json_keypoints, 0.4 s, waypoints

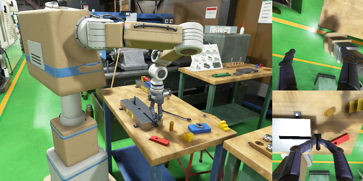R 289 -306 69, 0 0 -100, -32 -95 0, 4, tips 0 -10 145, 0 10 146. L 325 400 240, 0 0 -100, 0 -100 0, 126, tips 0 75 146, 0 -74 147. Base. Camera -330 -846 520, 63 69 -35, 75 -67 1
{"right": {"points": [289.0, -305.6, 189.0, 293.2, -294.7, 69.0, 285.6, -317.4, 69.0], "thumb": [0.0, -10.0, 145.3], "index": [0.0, 10.5, 146.0]}, "left": {"points": [324.9, 399.8, 360.4, 324.7, 326.7, 240.4, 324.7, 472.8, 240.4], "thumb": [0.0, 74.6, 146.0], "index": [0.0, -74.0, 146.6]}, "base": [0.0, 0.0, 0.000]}

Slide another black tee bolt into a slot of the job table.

{"right": {"points": [289.8, -305.8, 182.6, 293.1, -296.8, 62.5, 287.2, -315.9, 62.6], "thumb": [0.0, -3.0, 142.3], "index": [0.0, -1.5, 141.0]}, "left": {"points": [324.9, 399.1, 360.6, 324.8, 326.1, 240.6, 324.8, 472.2, 240.6]}, "base": [-0.1, -0.1, 0.000]}
